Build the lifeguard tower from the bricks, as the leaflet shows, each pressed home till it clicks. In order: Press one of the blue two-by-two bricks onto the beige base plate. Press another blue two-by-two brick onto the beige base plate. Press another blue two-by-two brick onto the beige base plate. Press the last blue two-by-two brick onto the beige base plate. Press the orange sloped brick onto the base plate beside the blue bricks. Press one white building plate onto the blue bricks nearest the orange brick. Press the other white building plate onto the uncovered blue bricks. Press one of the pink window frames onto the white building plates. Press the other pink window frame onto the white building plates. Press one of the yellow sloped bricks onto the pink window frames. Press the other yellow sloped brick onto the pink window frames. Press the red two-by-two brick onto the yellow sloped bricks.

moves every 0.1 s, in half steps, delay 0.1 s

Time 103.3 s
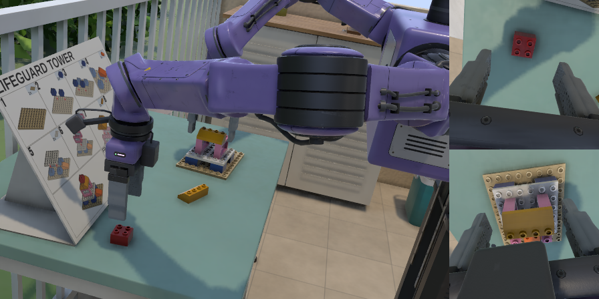C524 R508606508500600500402500518086e555518567 L474610430500600500514500599074e531533372

R487512434500428500500e473536462
R488514437498426499500e475538462
R490514437498426499500e478536461
R488516437499426502500e478540459
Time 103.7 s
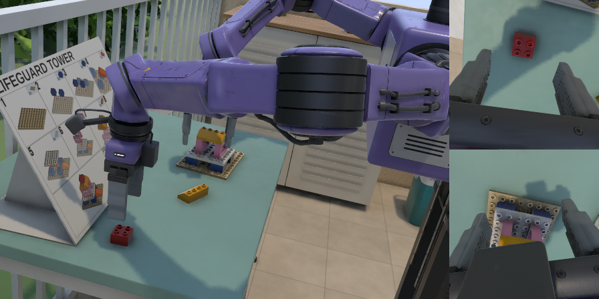C524 R506607498501600500401501483086e551523562 L473610430500600500514500599074e531533372

R488516437499426502500
R488518437499426502500
R489520435500428500500
R489524433500436500500
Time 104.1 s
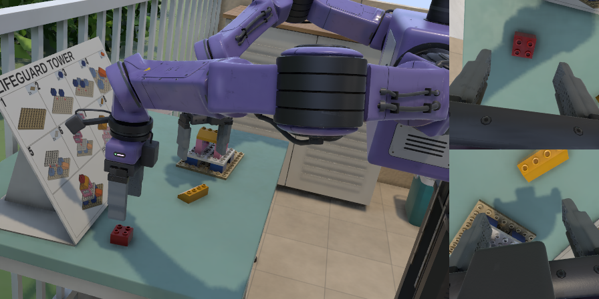C524 R503610487500600500421500439086e547531552 L473610430500600500514500599074e531533372

R489534441500456500500
R492540454e493540459
R495534474498492501500e496530478
hold
